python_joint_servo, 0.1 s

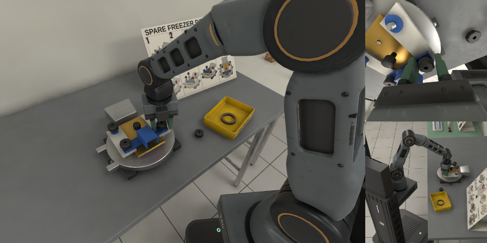R joints 49 17 112 0 51 -148, 332 -309 98, 0 0 -100, -99 -15 0, 39. Torso joints 456. Base. Camera 311 108 529, -8 -70 -71, -100 9 2
arm.servo_j([0.849, 0.296, 1.951, 0.004, 0.891, -2.574])
arm.gripper.move(0.039)
torso.move(0.456)
base.move(0.000, 0.000, 0.000)

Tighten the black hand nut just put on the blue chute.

arm.servo_j([0.849, 0.297, 1.950, 0.002, 0.892, -2.687])
arm.gripper.move(0.000)
